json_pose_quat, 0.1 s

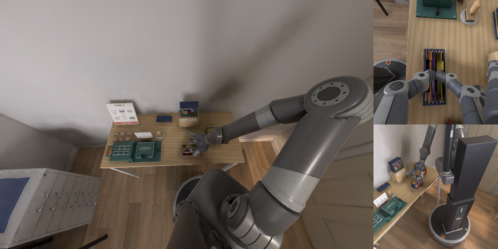R 224 354 121, -27 44 -86, 77 63 7, 0, tips 0 -12 175, 30 107 171, 0 8 178, -30 95 176. Base. Head 40 61. Camera -10 199 938, 37 31 -87, 64 -77 0
{"arm": {"position": [0.224, 0.354, 0.121], "rotation": [0.224, -0.404, -0.875, -0.146], "gripper": 0.000, "thumb": [0.000, -0.012, 0.175], "index": [0.030, 0.107, 0.171], "middle": [0.000, 0.008, 0.178], "ring": [-0.030, 0.095, 0.176]}, "base": [0.000, 0.000, 0.000], "head": [0.700, 1.064]}

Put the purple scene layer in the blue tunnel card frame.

{"arm": {"position": [0.224, 0.354, 0.126], "thumb": [0.000, -0.014, 0.175], "middle": [0.000, 0.010, 0.178]}}
